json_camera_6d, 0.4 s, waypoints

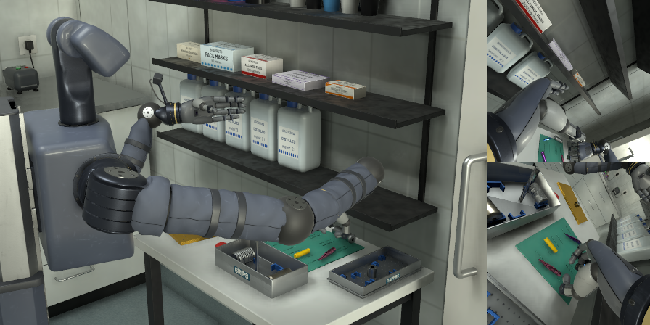R 213 179 1714, 14 87 48, -79 -19 58, 14, tips 17 26 107, 17 65 108, 6 44 74, -10 40 66, -21 39 60. L -44 -153 1908, 78 10 -62, -62 27 -74, 96, tips 15 12 123, 21 -106 124, 4 -106 125, -13 -107 122, -28 -104 102. Camera 1589, -2 -94 -33
{"right": {"position": [0.213, 0.179, 1.714], "rotation": [-0.593, 0.459, -0.661, -0.794, -0.195, 0.576], "gripper": 0.014, "thumb": [0.017, 0.026, 0.107], "index": [0.017, 0.065, 0.108], "middle": [0.006, 0.044, 0.074], "ring": [-0.010, 0.040, 0.066], "little": [-0.021, 0.039, 0.060]}, "left": {"position": [-0.044, -0.153, 1.908], "rotation": [-0.090, -0.958, -0.273, -0.619, 0.269, -0.738], "gripper": 0.096, "thumb": [0.015, 0.012, 0.123], "index": [0.021, -0.106, 0.124], "middle": [0.004, -0.106, 0.125], "ring": [-0.013, -0.107, 0.122], "little": [-0.028, -0.104, 0.102]}}

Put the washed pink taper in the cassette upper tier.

{"right": {"position": [0.214, 0.181, 1.715], "rotation": [-0.593, 0.462, -0.659, -0.792, -0.192, 0.579], "gripper": 0.010, "thumb": [0.017, 0.026, 0.106], "index": [0.018, 0.064, 0.108], "middle": [0.005, 0.044, 0.074], "ring": [-0.010, 0.040, 0.065], "little": [-0.021, 0.039, 0.060]}, "left": {"position": [-0.045, -0.154, 1.907], "rotation": [-0.090, -0.957, -0.274, -0.619, 0.270, -0.738], "gripper": 0.096, "thumb": [0.015, 0.012, 0.123], "index": [0.021, -0.106, 0.124], "middle": [0.004, -0.106, 0.125], "ring": [-0.013, -0.107, 0.122], "little": [-0.028, -0.104, 0.102]}}
